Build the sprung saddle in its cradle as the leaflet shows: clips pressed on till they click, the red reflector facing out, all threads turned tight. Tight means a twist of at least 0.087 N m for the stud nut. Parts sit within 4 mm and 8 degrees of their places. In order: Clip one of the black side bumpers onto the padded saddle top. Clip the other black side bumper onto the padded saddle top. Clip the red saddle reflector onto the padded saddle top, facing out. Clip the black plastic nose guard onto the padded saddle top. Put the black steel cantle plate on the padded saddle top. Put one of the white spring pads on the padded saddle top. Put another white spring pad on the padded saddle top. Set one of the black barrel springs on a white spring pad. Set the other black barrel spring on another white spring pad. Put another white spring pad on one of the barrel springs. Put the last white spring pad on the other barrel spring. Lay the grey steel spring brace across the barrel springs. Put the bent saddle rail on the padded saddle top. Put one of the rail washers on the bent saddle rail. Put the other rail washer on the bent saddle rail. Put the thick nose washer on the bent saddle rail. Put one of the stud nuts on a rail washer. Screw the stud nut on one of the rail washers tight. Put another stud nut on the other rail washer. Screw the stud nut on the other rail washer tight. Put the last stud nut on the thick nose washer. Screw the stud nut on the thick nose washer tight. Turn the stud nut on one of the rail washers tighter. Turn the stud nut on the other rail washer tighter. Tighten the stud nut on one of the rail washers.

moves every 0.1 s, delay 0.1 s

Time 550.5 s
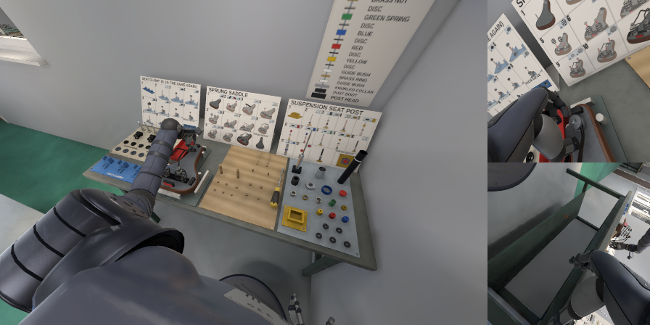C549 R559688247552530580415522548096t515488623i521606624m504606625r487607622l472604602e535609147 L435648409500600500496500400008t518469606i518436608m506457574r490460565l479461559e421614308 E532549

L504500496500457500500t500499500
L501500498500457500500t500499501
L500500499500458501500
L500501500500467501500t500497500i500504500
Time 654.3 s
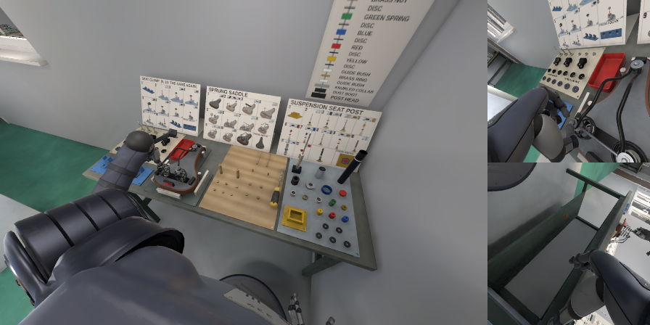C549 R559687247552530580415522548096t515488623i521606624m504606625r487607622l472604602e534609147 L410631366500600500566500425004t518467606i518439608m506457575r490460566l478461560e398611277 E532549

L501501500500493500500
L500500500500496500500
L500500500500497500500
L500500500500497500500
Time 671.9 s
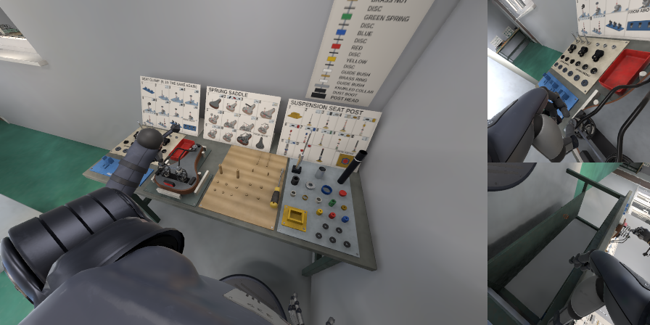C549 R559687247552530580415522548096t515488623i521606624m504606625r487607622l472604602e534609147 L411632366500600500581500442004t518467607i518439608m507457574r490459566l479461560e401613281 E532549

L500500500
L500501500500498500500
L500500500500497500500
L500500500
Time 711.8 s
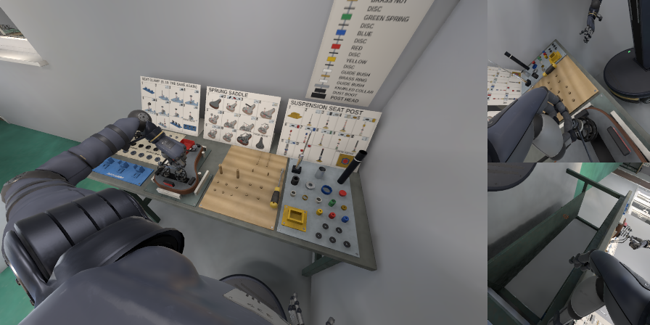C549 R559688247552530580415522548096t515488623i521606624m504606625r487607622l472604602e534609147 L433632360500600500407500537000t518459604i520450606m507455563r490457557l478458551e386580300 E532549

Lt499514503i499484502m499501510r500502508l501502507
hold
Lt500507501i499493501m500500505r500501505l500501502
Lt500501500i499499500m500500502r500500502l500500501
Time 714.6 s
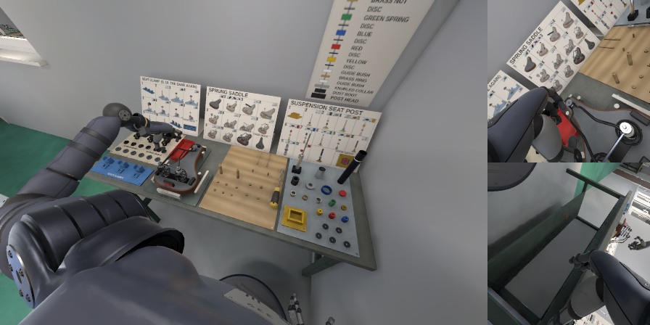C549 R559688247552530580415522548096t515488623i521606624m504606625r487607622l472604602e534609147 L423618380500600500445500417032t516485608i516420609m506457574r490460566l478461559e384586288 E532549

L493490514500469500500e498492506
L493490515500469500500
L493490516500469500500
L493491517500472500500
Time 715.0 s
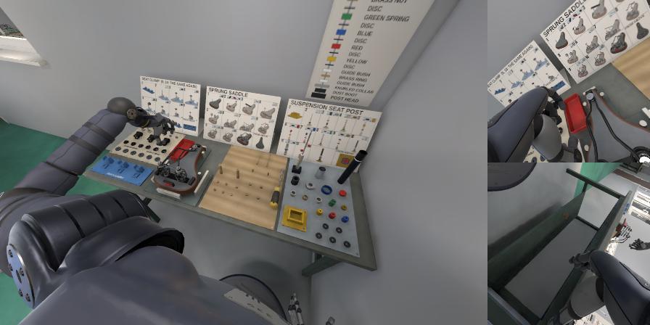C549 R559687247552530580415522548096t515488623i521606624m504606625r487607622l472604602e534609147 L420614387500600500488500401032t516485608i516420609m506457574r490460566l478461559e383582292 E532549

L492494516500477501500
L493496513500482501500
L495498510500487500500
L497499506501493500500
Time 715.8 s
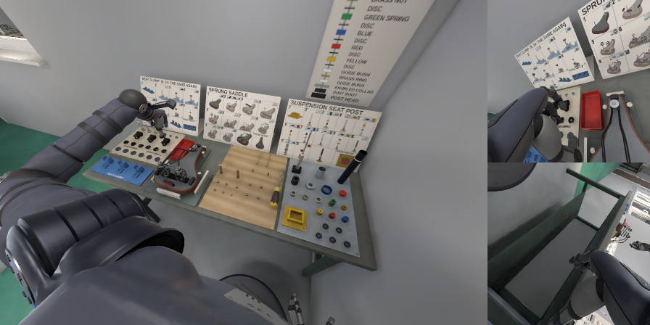C549 R559687247552530580415522548096t515488623i521606624m504606625r487607622l472604602e534609147 L417612393500600500518500402032t516485608i516420609m506457574r490460566l478461559e384577298 E532549

L501500500
hold
hold
hold
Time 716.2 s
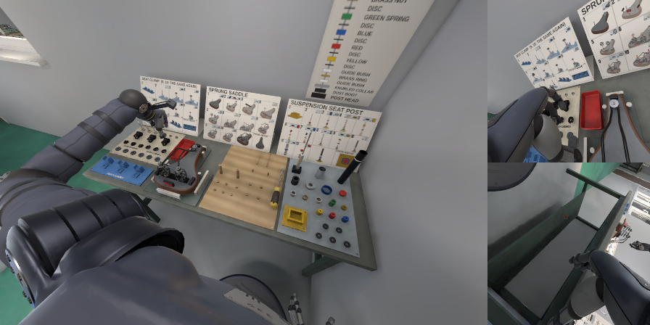C549 R559687247552530580415522548096t515488623i521606624m504606625r487607622l472604602e534609147 L417612393500600500518500402032t516485608i516420609m506457574r490460566l478461559e384577298 E532549

hold
hold
hold
hold
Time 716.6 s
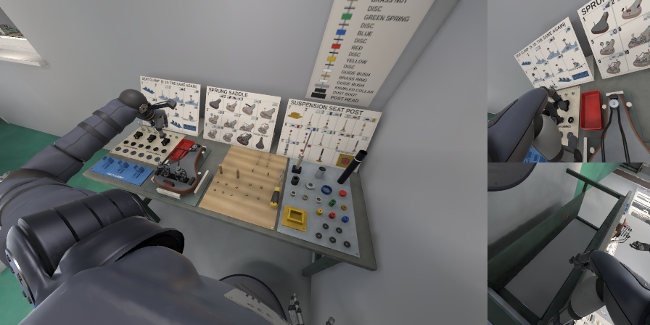C549 R559687247552530580415522548096t515488623i521606624m504606625r487607622l472604602e534609147 L417612393500600500518500402032t516485608i516420609m506457574r490460566l478461559e384577298 E532549

done
